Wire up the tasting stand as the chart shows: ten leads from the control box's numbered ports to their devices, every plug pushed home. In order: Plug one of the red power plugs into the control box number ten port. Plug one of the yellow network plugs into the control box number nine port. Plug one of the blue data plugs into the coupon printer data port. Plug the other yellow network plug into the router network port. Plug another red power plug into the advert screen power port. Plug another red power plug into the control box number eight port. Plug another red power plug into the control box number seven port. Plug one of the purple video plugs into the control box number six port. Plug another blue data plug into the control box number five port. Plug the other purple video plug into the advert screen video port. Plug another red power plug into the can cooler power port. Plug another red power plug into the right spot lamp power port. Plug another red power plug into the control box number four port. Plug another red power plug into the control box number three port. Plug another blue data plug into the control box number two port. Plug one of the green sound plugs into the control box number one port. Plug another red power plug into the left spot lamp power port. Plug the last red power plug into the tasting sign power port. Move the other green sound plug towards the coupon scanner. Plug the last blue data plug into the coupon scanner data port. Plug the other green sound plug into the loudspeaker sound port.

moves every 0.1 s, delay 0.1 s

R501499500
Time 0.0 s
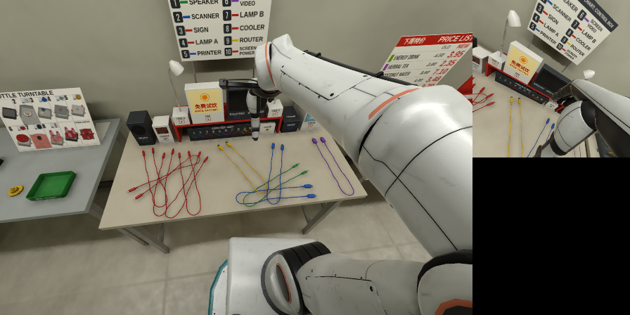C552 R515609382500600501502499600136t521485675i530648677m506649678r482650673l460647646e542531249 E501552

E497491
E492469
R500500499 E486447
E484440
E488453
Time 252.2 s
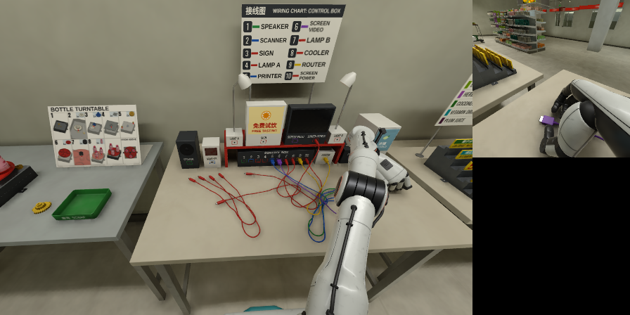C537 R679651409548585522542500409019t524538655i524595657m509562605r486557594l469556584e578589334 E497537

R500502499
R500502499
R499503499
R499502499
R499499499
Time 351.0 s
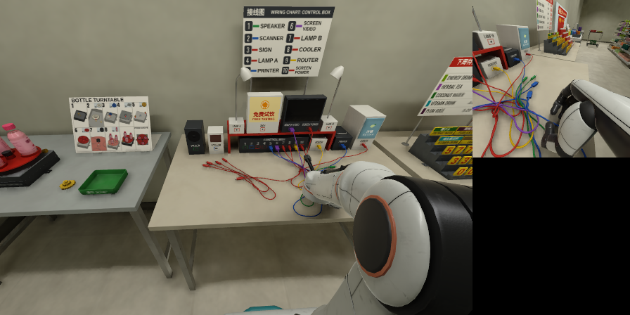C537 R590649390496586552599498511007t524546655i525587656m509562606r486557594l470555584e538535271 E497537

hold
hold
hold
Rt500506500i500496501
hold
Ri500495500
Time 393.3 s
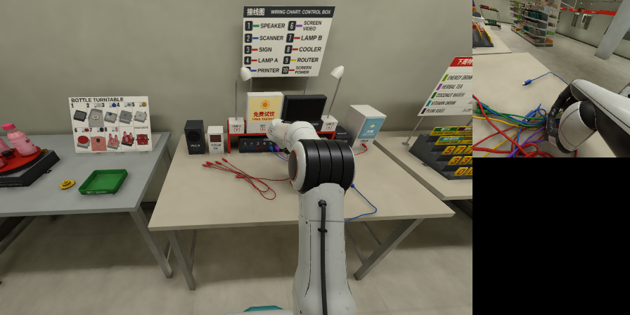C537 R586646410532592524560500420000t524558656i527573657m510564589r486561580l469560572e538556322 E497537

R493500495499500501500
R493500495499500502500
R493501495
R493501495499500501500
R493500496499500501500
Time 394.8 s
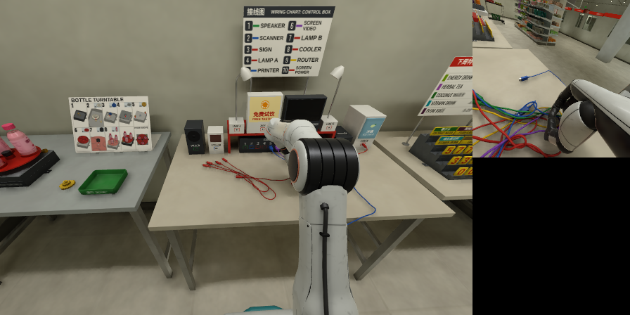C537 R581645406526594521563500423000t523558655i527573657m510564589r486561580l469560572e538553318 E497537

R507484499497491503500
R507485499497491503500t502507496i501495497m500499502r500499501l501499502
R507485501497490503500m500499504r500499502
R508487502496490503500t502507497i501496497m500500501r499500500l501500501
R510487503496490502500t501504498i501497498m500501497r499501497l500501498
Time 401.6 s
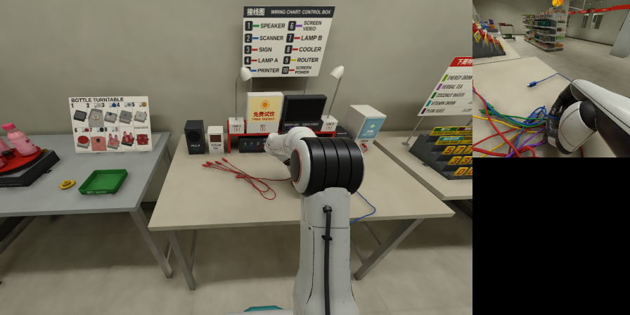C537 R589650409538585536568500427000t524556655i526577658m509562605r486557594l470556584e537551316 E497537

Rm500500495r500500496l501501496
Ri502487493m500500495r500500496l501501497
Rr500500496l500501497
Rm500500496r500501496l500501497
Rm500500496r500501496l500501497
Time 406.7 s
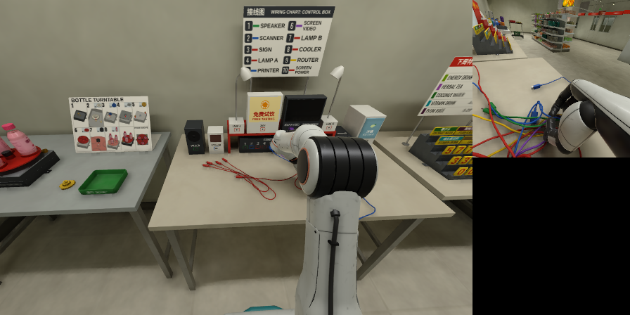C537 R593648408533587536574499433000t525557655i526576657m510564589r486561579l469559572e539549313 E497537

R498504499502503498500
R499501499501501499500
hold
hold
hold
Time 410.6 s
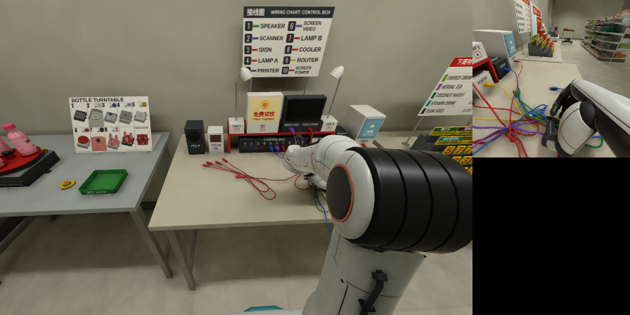C537 R589642406511585552598499480004t524548655i525586657m509562605r486557594l469556585e539538288 E497537

R503502504500516500500
R503502505500516500500
R503502505500516500500
R504502504500516501500
R504502504500515501500
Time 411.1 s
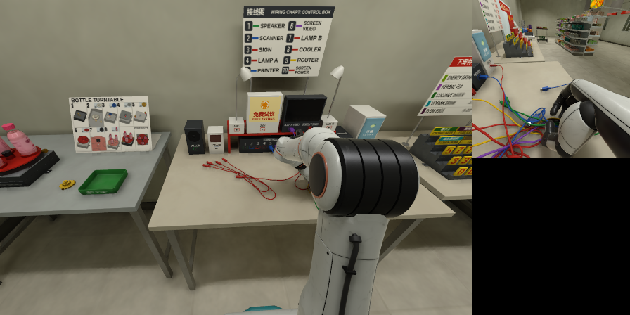C537 R592643408526585546588499452004t524548655i525586657m509562605r486557594l469556585e539542301 E497537

R503503504500513500500
R502504503500510500500
R502504502500509500500
R503504501500508500500
R502506501500505500500
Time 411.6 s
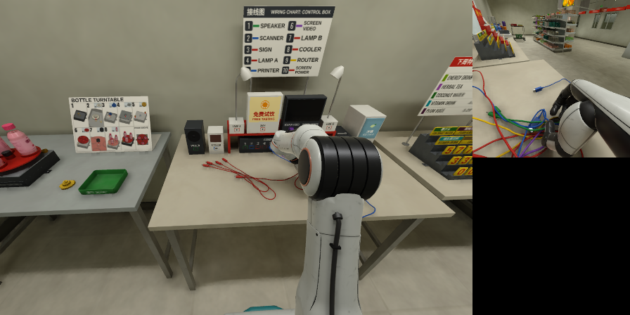C537 R594645409535585539574500433004t524548655i525586657m509562605r486557594l469556585e539548312 E497537

R501507500
hold
hold
hold
Rt500505500i501495500
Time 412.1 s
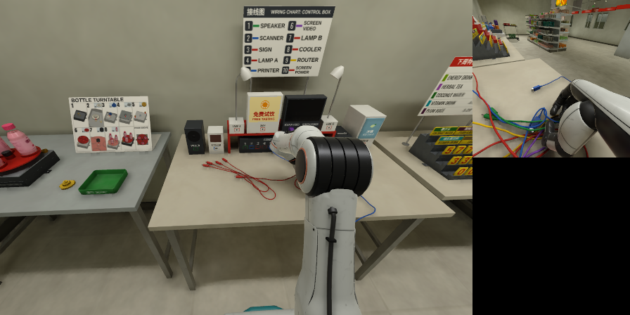C537 R594648410537585537571500429004t524548655i525586657m509562605r486557594l469556585e539550315 E497537

hold
Ri500495500
Rt500503500i500495500
Rt500503500i500495500
Rt500504500i501494500
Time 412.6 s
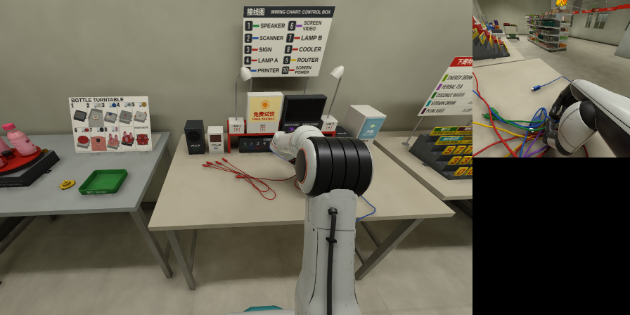C537 R594647410537585538571500429000t524553655i526580657m509562605r486557594l469556585e539550314 E497537

Rt500504499i501494499
Rt500505499i501494498
Rt500506499i501494498
Rt500505497i501495497m500500499r500501499l501500499
Rt501509494i502490494m500500496r500500496l501501496
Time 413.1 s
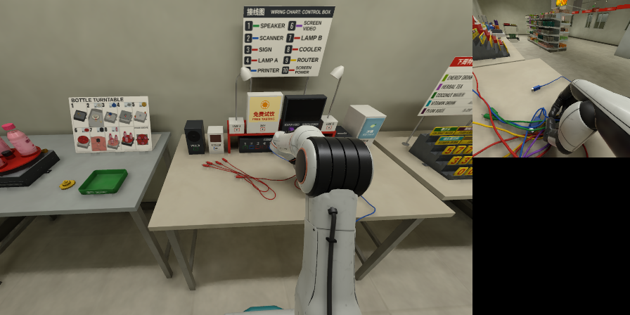C537 R594647410537585538571500429000t525556656i526575658m509562605r486557594l469556585e539550314 E497537

Rt502513492i503486491m500500495r500500496
Rm500500495r500500496l501501496
Ri501488494m500500496r500500496l501501497
Rt500512494m500500496r500501496l501501497
Rm500500496r500501496l500501497
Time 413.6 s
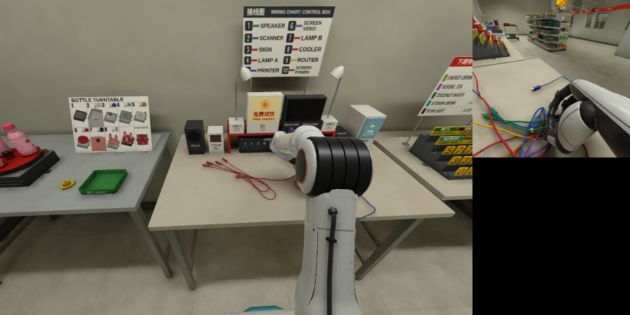C537 R594647410537585538571500429000t526558654i530573656m509562598r486557588l470557579e539550314 E497537

Ri501489493m500500496r500501496l500500497
Rm500500496r499501496l500500497
Rm500500496r499501496l500501497
Rm500501496l500501497
Rr500502498l500501498
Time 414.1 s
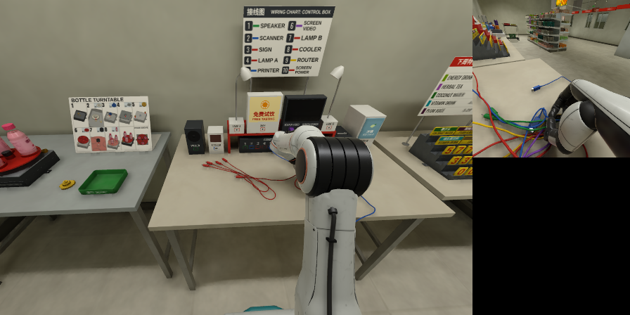C537 R594647410537585537571500429000t524557655i527573657m509562592r486558582l469558574e539550314 E497537

R500498499499499501500m500502498
R499494499497498503500r500502499
R499491499495498505500r499502499
R500490500494498505500
R500492500495498504500
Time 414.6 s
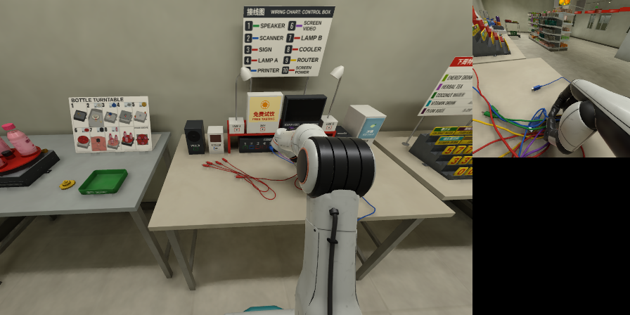C537 R594646410533588534572500431000t524558655i527573657m510564589r486561579l469559572e540550314 E497537

hold
hold
hold
hold
R502498495499495501500
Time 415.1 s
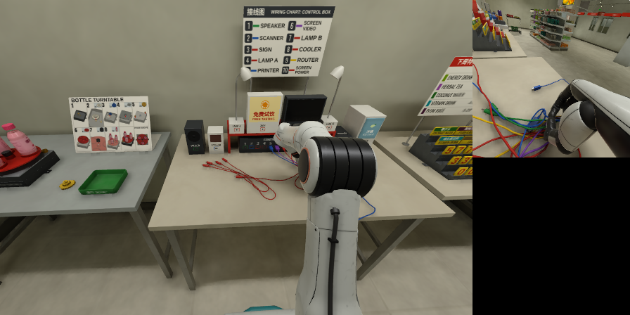C537 R594644409529591531573499432000t524558655i527573657m510564589r485561579l469559572e540550314 E497537

R503497491498490501500
R504496489498488502500
R504496490498488502500
R504496491498488502500
R503496491498489501500
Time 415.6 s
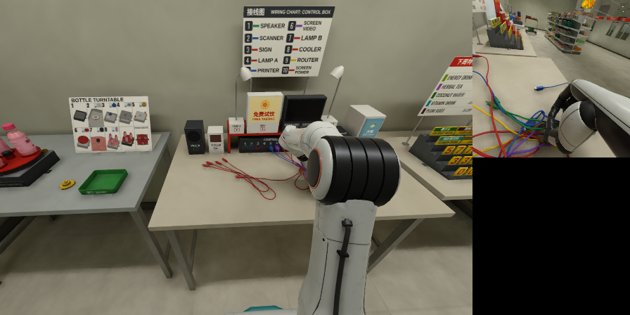C537 R595643405521592532585499447000t524558655i527573657m509564589r485561579l469559572e541545306 E497537

R504496491497490501500
R504496490497490501500
R504496491497490501500
R504496491497490501500
R504496491497490501500
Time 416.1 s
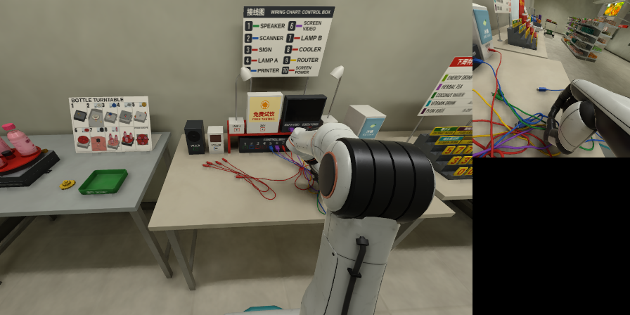C537 R596642401513595530594498466000t524558655i527573657m509564589r485561579l469559572e541541298 E497537

R504496491497490501500
R504496492497490501500
R504497492497490501500
R502497494
hold
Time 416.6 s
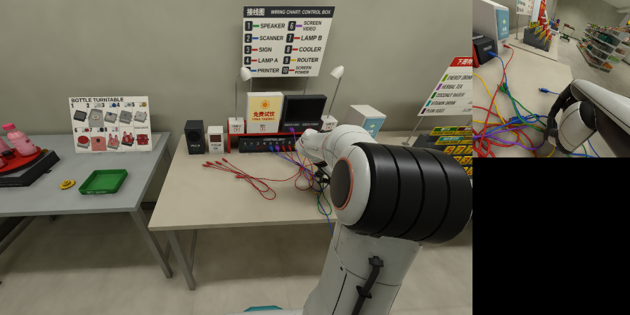C537 R598641397506596526598498483000t524557655i527573657m509564589r485561579l469559572e542539290 E497537

R500499499500500500500
hold
hold
R501496504498500500500
R501493508496500500500
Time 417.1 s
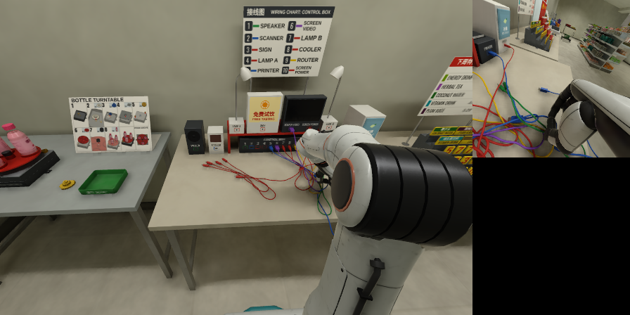C537 R598641397505597525599499484000t524557655i527573657m509564589r485561579l469559572e542538290 E497537

R500493510495500501500
R500494509495499501500
R500494509495499501500
R500493509496500501500
R500493509496500501500
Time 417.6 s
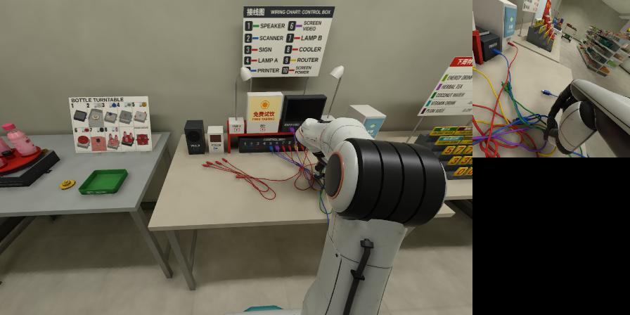C537 R598637402504599516599499484000t524558655i527573657m510564589r485561579l469559572e543541296 E497537

R500493509496500500500
R500493509496500500500
R500493509496500501500
R500493509496500501500
R500493509495499501500
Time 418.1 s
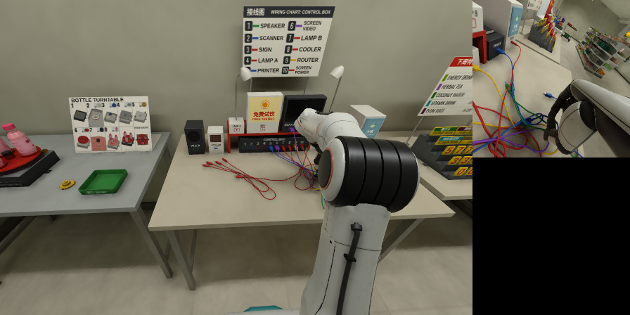C537 R598634406503600508599498484000t524558655i527573657m509564589r485561579l469559572e544544304 E497537

R500492509495499501500
R501493508496500501500
R500496504
R500498501
hold
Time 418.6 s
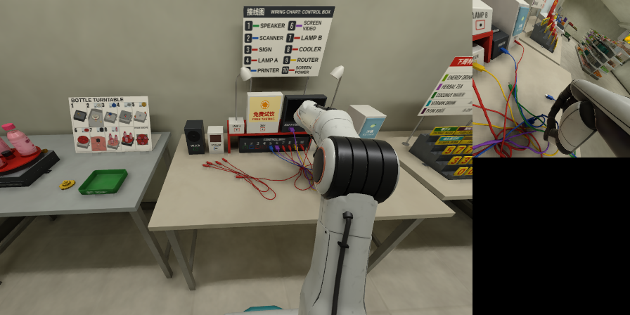C537 R598631410502600501599499484000t524558655i527573657m510564589r485561579l469559572e545548310 E497537

hold
R498499497
R495498495
R493497494
R494497495
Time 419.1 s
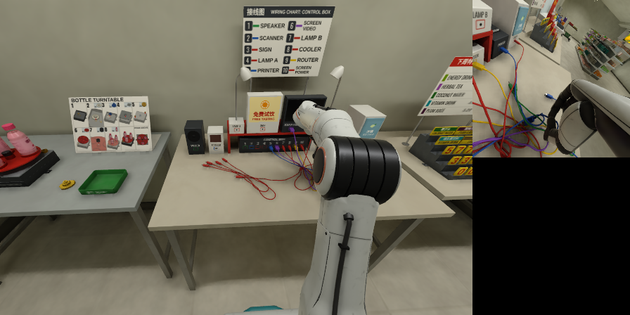C537 R597631409502600501599499485000t524558655i527573657m509564589r485561579l469559572e545548310 E497537

R494497495
R494498495499500500500
R496496497
R498493499
R499491499
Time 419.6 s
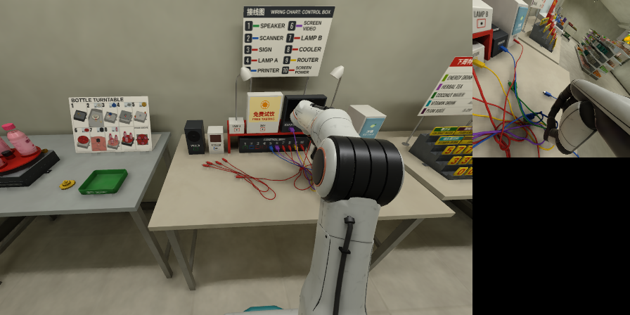C537 R594630407502600501599498484000t524558655i527573657m509564589r485561579l469559572e544546308 E497537

R499491498
hold
hold
hold
hold
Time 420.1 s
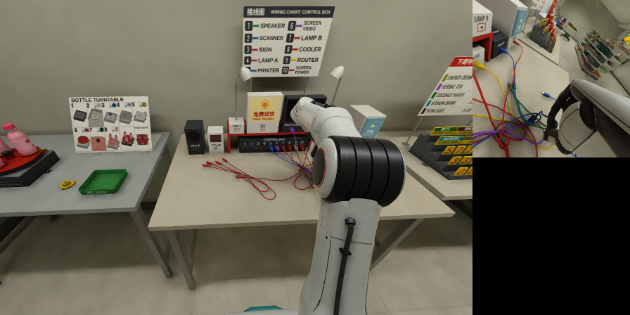C537 R594627407502600500599498485000t524558655i527573657m510564589r485561579l469559572e543546307 E497537

R500498499
R500496499
R501495499
R501494498
R501494498
R501494498501501500500
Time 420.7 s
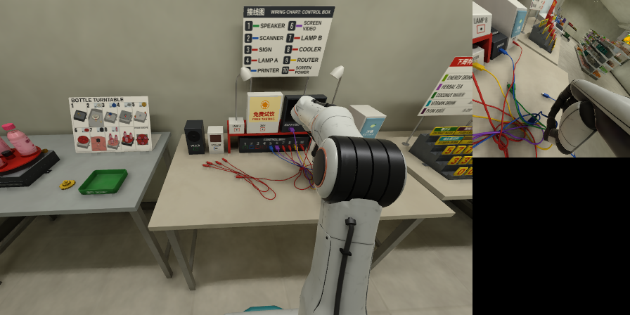C537 R594626407502600500599498484000t524558655i527573657m509564589r485561579l469559572e543546307 E497537

R501495498
R501496498
hold
hold
hold
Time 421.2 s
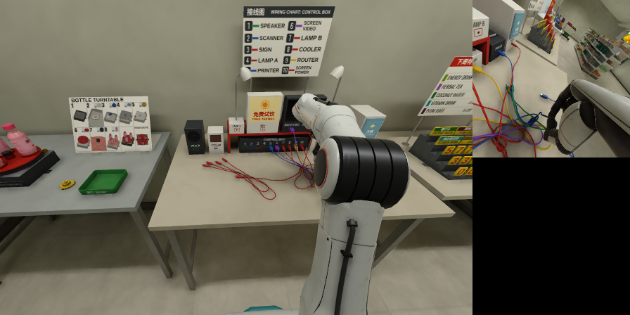C537 R595624406502600501599499484000t524558655i527573657m509564589r485561579l469559572e543545306 E497537

R502500503
R505501506500499500500
R506502507
R505501507500500500500
R502505505502504500500
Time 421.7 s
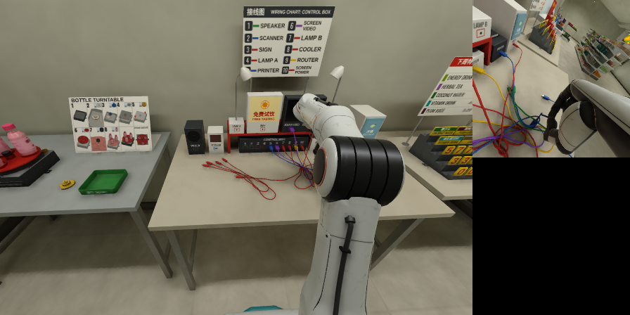C537 R596625409502600501599499484000t524558655i527573657m509564589r485561579l469559572e544547308 E497537

R499510502504508499500
R492509501505510498500
R486506501506511498500
R484504501506512498500
R485504501505512498500
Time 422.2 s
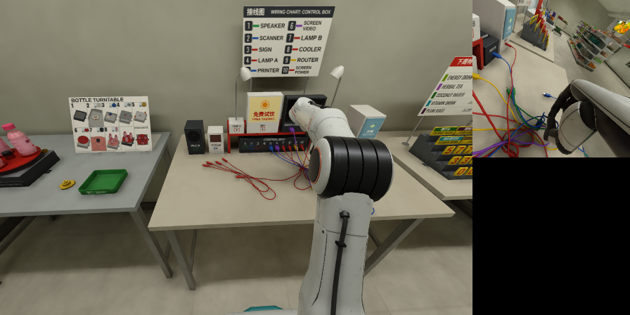C537 R594629411504600508595498470000t524558655i527573657m509564589r485561579l469559572e543548311 E497537

R485505502505512498500
R485504501505512498500
R486505501505511498500
R489506501504509497500
R490507501503509497500
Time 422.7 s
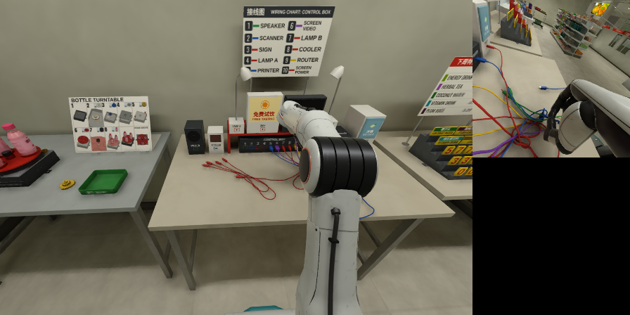C537 R586631413511598517586499449000t524558655i527573657m510564589r485561579l469559572e540550314 E497537

R490507501503509498500
R490507501503509498500
R489507501503509498500
R489506502504508498500
R490507501504508497500
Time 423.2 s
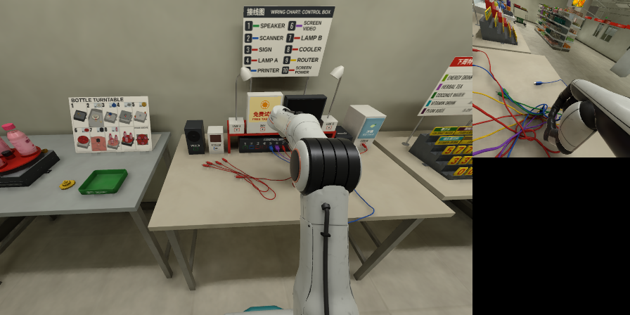C537 R581635414519596521576499435000t524558655i527573657m509564589r485561579l469559572e538553319 E497537

R492507501503508497500
R492508501503507497500
R493508501503506497500
R493508500503506497500
R492508501503506497500
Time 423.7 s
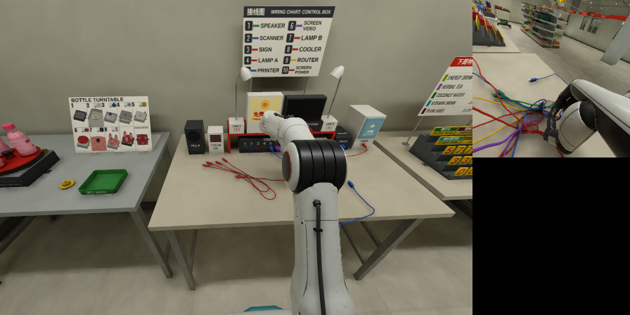C537 R577639416528593524566499425000t524558655i527573657m509564589r485561579l469559572e535557323 E497537

R493507501502505497500
R496504500501503498500
hold
hold
hold
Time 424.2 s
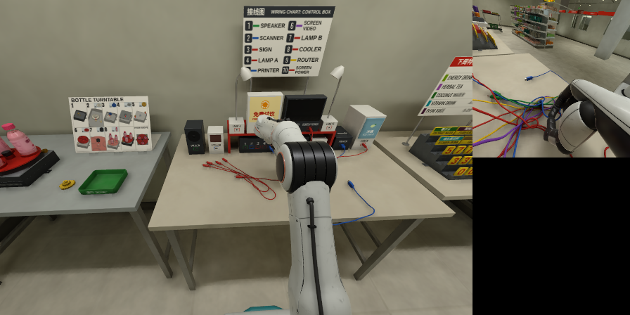C537 R574643416534591525560499420000t524558655i527573657m510564589r485561579l469559572e534559325 E497537

R505498498500499501500
R509497497500498502500
R510496497500498503500
R510496497499498502500
R509494496498496502500
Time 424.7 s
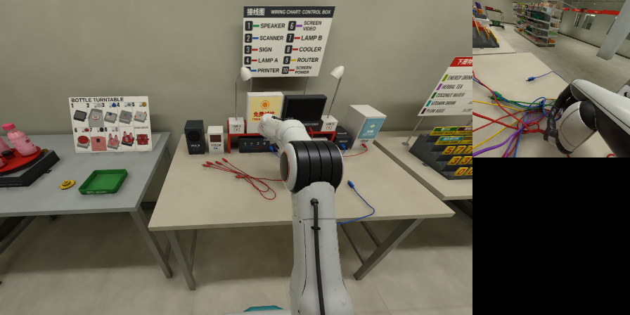C537 R578642416531592525562500422000t524558655i527573657m509564589r485561579l469559572e535558324 E497537

R508493496498495502500
R508493496498495502500
R508494496498495503500
R508493496498494503500
R507493496497494502500
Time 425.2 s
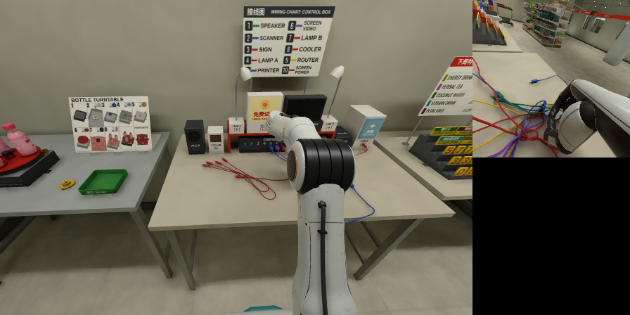C537 R582639414524594524569500428000t524558655i527573657m509564589r485561579l469559572e537555320 E497537

R507494496497495502500
R508493496498495502500
R508493496498495503500
R507493496498495503500
R505496498499497501500
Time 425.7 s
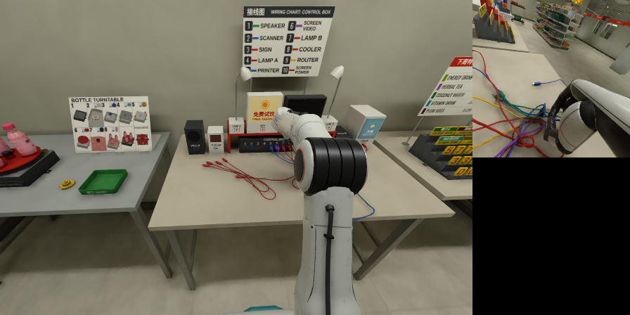C537 R585636412517596521577500436000t524558655i527573657m509564589r485561579l469559572e539552317 E497537

hold
hold
hold
R502497501498498501500
R504495503496496502500
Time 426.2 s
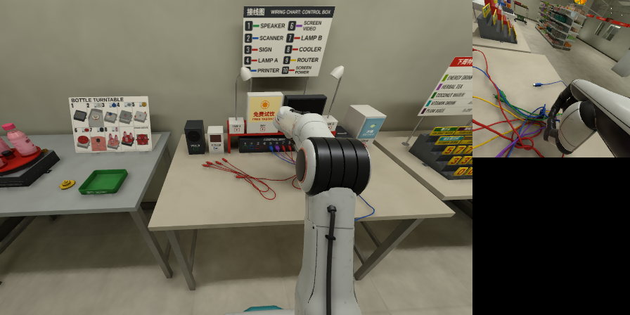C537 R586635412516597520578500437000t524558655i527573657m510564589r485561579l469559572e540551316 E497537

R505494504496495503500
R505494504496495503500
R505494504496495502500
R505495504496495502500
R504495502497496502500
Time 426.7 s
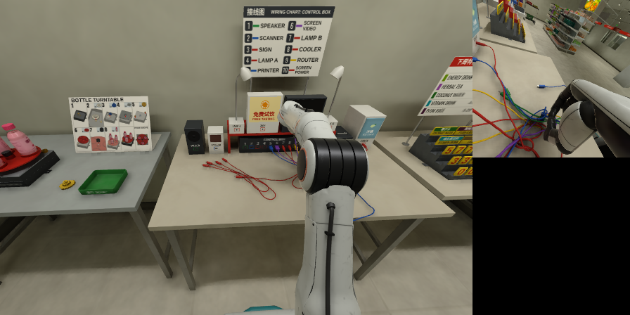C537 R588633414510599513583499445000t524558655i527573657m509564589r485561579l469559572e541554319 E497537

R504494501498496502500
R503494500498495501500
R503494500498495501500
R503494500498496501500
R503495499498496501500
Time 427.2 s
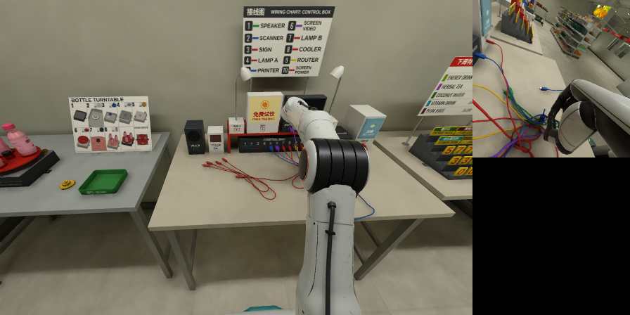C537 R590630414506599508588499452000t524558655i527573657m509564589r485561579l469559572e543554319 E497537

R502497499499497501500
hold
hold
hold
R500495499
R500491499500499500500
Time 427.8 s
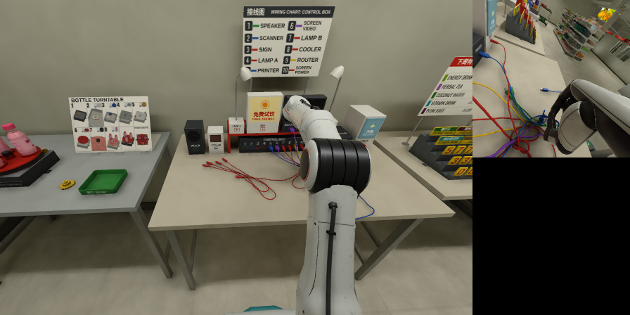C537 R590629414505600507589499455000t524558655i527573657m509564589r485561579l469559572e543554319 E497537

R499489499
R499490498
R499490498500499500500
R500490499
R500490499500499500500
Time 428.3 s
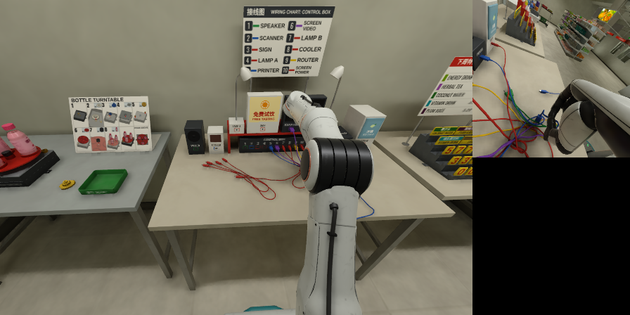C537 R590625414505600507590499456000t524558655i527573657m509564589r485561579l469559572e543553318 E497537

R500492499
R500494499
hold
hold
hold
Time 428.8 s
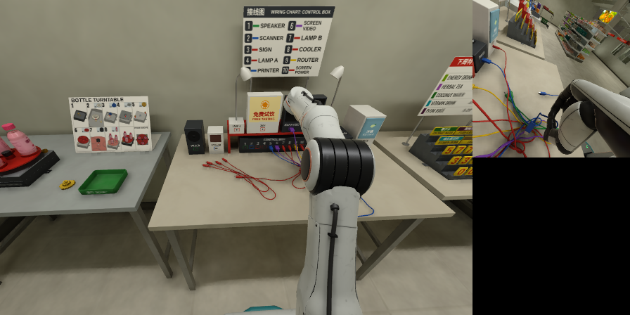C537 R590621414505600507590499457000t524558655i527573657m510564589r485561579l469559572e543553317 E497537

hold
hold
hold
hold
hold
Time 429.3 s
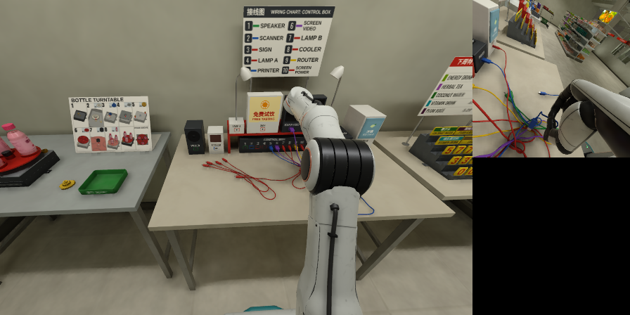C537 R590621414505600507590499457000t524558655i527573657m509564589r485561579l469559572e543553317 E497537

hold
hold
R498493496501499500500
R495487493502499500500
R494484492502500499500
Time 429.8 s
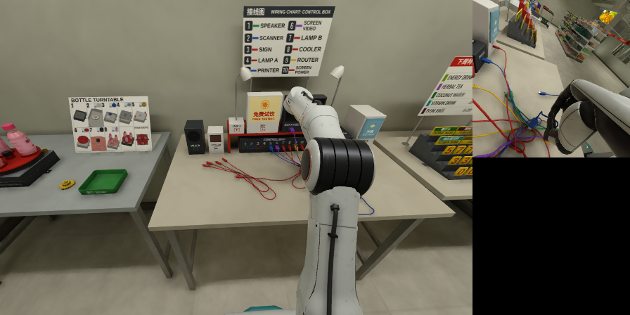C537 R590621413505600507590499457000t524558655i527573657m509564589r485561579l469559572e543552316 E497537

R493486492502500499500
R486492490502500499500
R479497487502501499500
R475500486
R475500486501501499500
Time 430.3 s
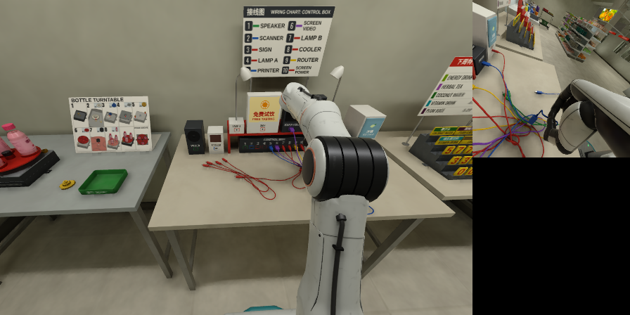C537 R583616409506599512590499457000t524558655i527573657m509564589r485561579l469559572e540547309 E497537

R476500487502501499500
R476500486502501499500
R476500486501502500500
R475500487501502500500
R476503490
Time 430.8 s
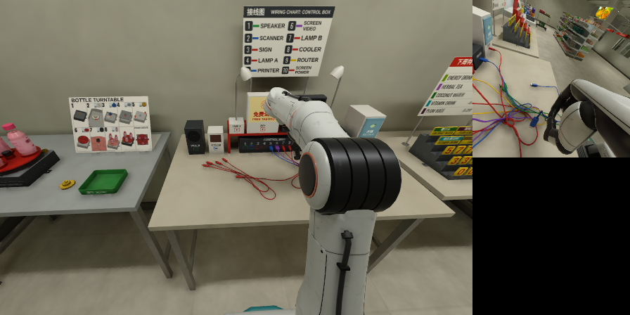C537 R570616402509598516589499455000t524558655i527573657m509564589r485561579l469559572e535542301 E497537

R478506493501500500500
R478507495
R478506496500500500500
R477507496500500500500
R478507495501500500500
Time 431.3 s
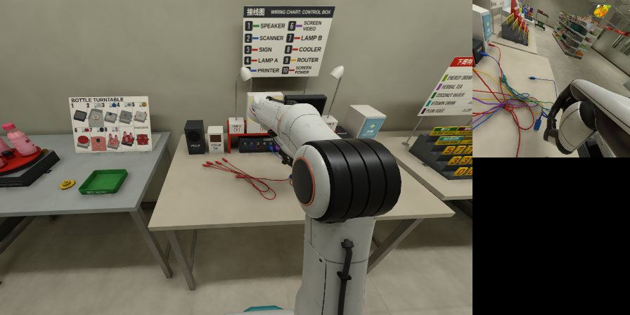C537 R559619399510598518589499454000t524558655i527573657m509564589r485561579l469559572e532541298 E497537

R478507495501500500500
R479508496501500500500
R485514497
R493517497
R498512498
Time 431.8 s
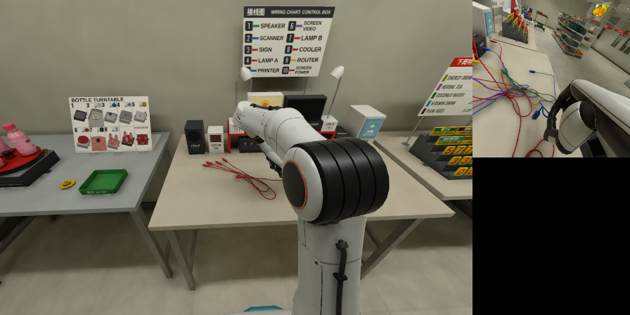C537 R546625397511597519589499454000t524558655i527573657m509564589r485561579l469559572e529542298 E497537

hold
R501499499
hold
hold
hold
